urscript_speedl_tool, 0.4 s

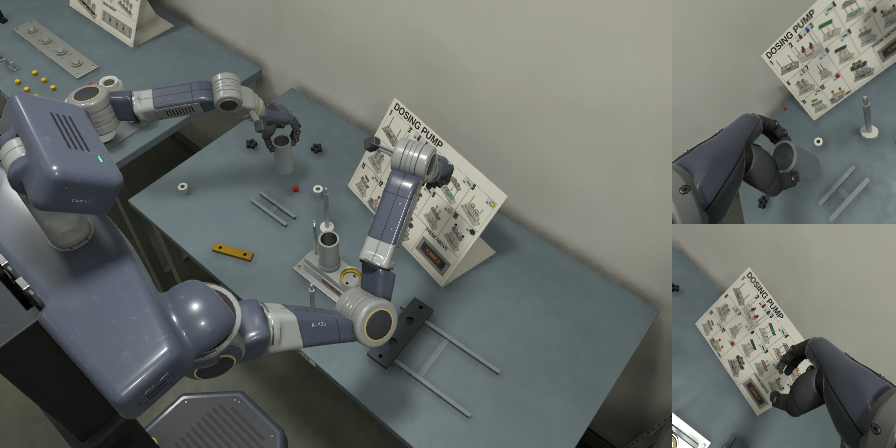R 184 950 820, 0 100 1, 53 0 85, 32, tips 15 23 124, 24 70 125, 6 70 125, -10 40 66, -22 39 59. L -144 1035 1054, 0 100 0, -84 0 -54, 41, tips 15 -18 124, 25 -73 125, 7 -74 125, -10 -42 56, -22 -42 51. Base. Camera 2123, 0 79 61, 100 0 0

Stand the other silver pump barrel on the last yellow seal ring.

speedl(in_tool([0.000, 0.000, 0.000, 0.00, 0.00, 0.00]), a=5) # right
rq_move(171) # right
set_thumb([0.000, 0.000, 0.000]) # right
set_index([0.000, 0.000, 0.000]) # right
set_middle([0.000, 0.000, 0.000]) # right
set_ring([0.000, 0.000, 0.000]) # right
set_little([0.000, 0.000, 0.000]) # right
speedl(in_tool([0.172, 0.143, -0.073, 0.01, -0.01, 0.11]), a=5) # left
rq_move(184) # left
set_thumb([0.000, 0.000, 0.000]) # left
set_index([0.000, 0.000, 0.000]) # left
set_middle([0.000, 0.000, 0.000]) # left
set_ring([0.000, 0.000, 0.000]) # left
set_little([0.000, 0.000, 0.000]) # left
set_base([0.000, 0.000, 0.000])
